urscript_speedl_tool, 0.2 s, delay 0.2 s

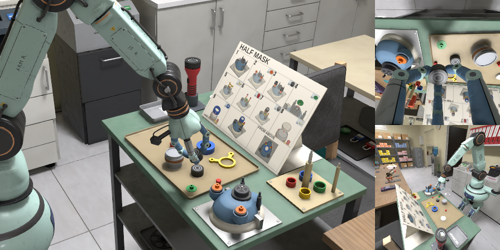R 43 772 1125, 32 94 9, -6 -8 100, 31, tips 0 -23 146, 22 13 146, -20 13 146. Base. Camera 896, 1 52 86, 100 -3 0

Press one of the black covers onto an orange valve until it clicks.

speedl(in_tool([-0.089, -0.140, 0.026, 0.08, 0.61, 0.00]), a=5)
rq_move(225)
set_thumb([0.000, 0.000, 0.000])
set_index([0.000, 0.000, 0.000])
set_middle([0.000, 0.000, 0.000])
set_base([0.000, 0.000, 0.00])
